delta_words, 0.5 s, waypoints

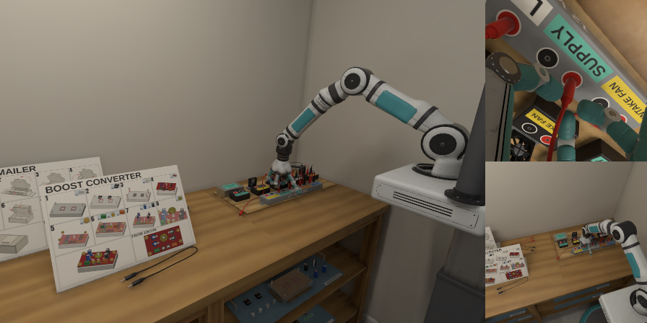R 210 497 1279, -2 99 12, -89 4 -46, 21, tips 0 -18 132, 113 -37 129, 11 15 132, -11 15 133, -112 -37 130. Base. Camera 570, 1 28 96, 100 -4 0

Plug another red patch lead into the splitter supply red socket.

R right 1 up 2 tipnear 1 open 1t500500500i500500500m499499500r500499500l500500500 B500500500
